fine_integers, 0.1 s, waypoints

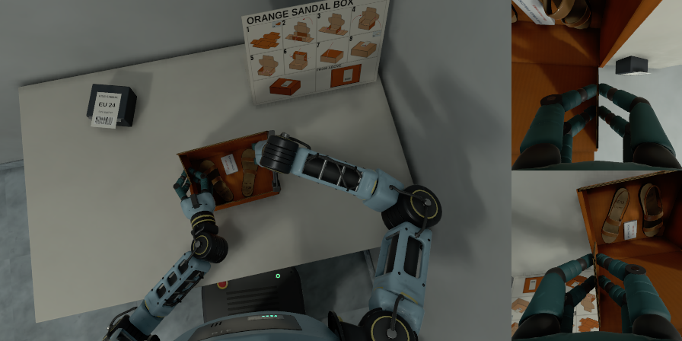R 504 -105 196, 30 3 -95, 1 100 3, 0, tips 18 -8 130, 19 4 130, -19 7 131, -19 -5 130. L 474 111 158, 90 19 -38, -22 97 -3, 0, tips 19 7 128, 19 -5 125, -19 -5 130, -19 7 128. Base. Camera 251 -38 1118, 22 -3 -98, -13 -99 0
50358,-10452,19556,198,28394,426,0,1839,-772,12985,1857,414,13015,-1857,720,13084,-1857,-478,13031,47366,11145,15767,-2402,19488,1156,0,1887,721,12806,1857,-514,12527,-1857,-497,12956,-1857,710,12801,0,0,0

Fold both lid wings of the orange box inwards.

48622,-10818,17884,-550,26550,574,56,1844,2124,10985,1857,-3492,9512,-1857,-3468,9195,-1857,3465,9381,46204,11339,13898,-1669,17789,964,0,1810,-1665,11304,1857,2215,10490,-1857,3490,9210,-1857,-2882,9806,-19,17,3
